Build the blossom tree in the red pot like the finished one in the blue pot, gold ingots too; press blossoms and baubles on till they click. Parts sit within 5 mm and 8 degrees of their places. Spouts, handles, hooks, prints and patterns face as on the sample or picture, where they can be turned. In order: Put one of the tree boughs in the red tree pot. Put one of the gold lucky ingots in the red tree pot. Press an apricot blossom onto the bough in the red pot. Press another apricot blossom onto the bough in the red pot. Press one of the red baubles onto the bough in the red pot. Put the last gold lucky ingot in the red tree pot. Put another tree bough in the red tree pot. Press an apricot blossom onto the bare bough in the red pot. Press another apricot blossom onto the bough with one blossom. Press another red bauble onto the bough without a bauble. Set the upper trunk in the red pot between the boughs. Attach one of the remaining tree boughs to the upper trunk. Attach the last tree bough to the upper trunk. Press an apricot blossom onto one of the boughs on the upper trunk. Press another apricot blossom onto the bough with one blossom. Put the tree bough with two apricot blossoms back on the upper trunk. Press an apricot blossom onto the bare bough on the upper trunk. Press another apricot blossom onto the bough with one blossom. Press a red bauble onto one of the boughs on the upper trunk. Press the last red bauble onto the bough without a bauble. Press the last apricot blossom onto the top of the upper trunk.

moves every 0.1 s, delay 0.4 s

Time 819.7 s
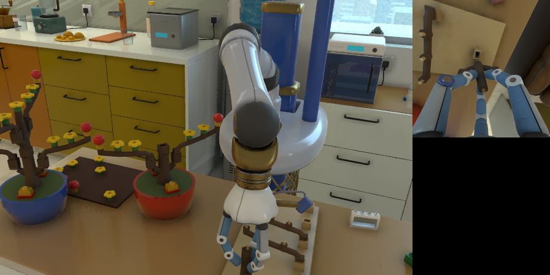C525 R519621381499599488441489420017t500483647i514508647m485508647e520542469

Rt500510495i487493493m513492493
Rm513492492
Rt500511495i486492492m514492492
Rm515491491
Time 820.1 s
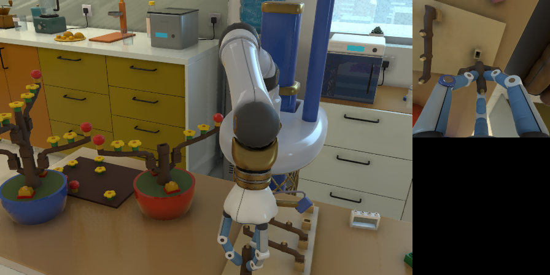C525 R519621382499599488441490420012t500486646i511507646m487507646e520542469

R500499500
R500498500m514492492
R500496500
R500495500
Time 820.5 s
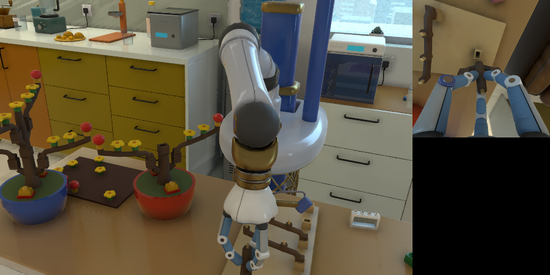C525 R519621382499599488441490420012t500485646i512507646m487507646e520542469

R500495500
R500495500501500501500
Ri487492492
R500499500500500500500
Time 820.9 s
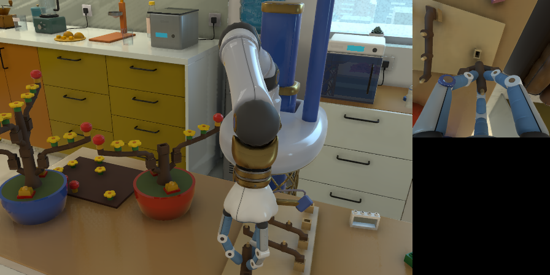C525 R519621382499599488441489420012t500485646i512507646m487507646e520542469

hold
hold
R500494501
R499489501
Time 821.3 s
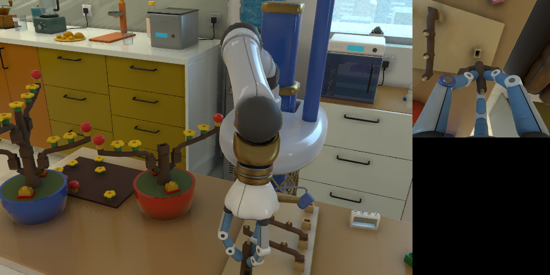C525 R519619382498599489441490420012t500485646i512507646m487507646e520542469

R497486504
R495485509500499500500
R489483519500497500500
R484480527500495500500e483475525
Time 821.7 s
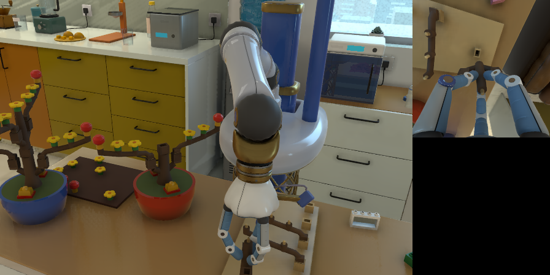C525 R519617382498599488441490420012t500485646i512506646m487507646e520541469

R479478534501494500500t500512494i486492492m514491491e481472531
R477476538501493499500t500513493i484491490m516490490e484470535
R476474540501492499500t500515492i482489489m518489488e487471537
R476474540501491500500t500516491i481489488m519488487
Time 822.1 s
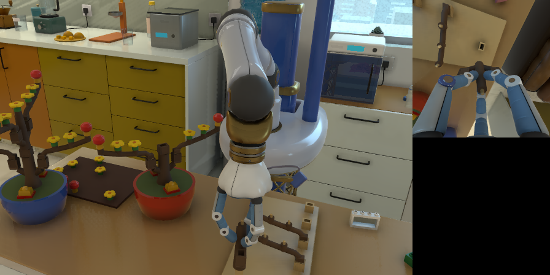C525 R516611387498599488443489418012t500485646i512506646m487507646e518535474

R475474540501490500500
R476474540501490500500
R476473540501490499500t500516491i481488487m520488487
R477473540501489499500
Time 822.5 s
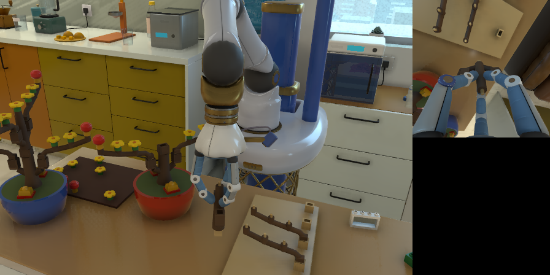C525 R505600404500599488453490413012t500485646i511506646m487507646e511522489

R477474541501489500500
R477475541501489500500t500517491
R477478543501489500500
R476482544501489500500e506489530
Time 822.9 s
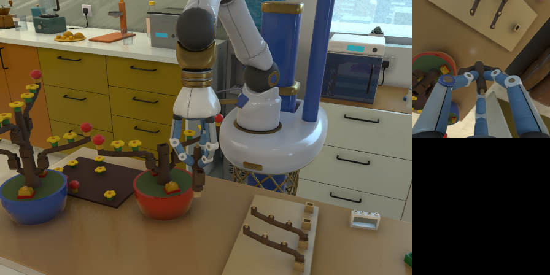C525 R495589421502599488466490406012t500486646i511506646m487507646e509512505

R477487543501490500500
R479492539500492500500
R483496533500493500500
R487498526501495500500
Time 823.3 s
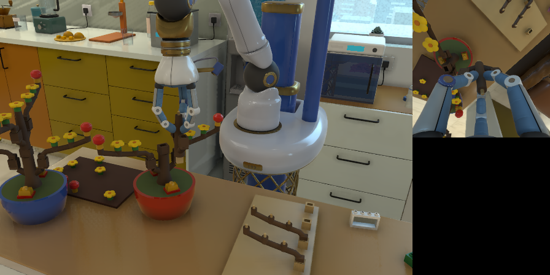C525 R485579439504599489482490402012t500486646i511506646m488507646e511505519

R491502515501497500500t500514493i484490490m517489489
R496505506t500511495i487492493m514491492
hold
R500501500t500512494
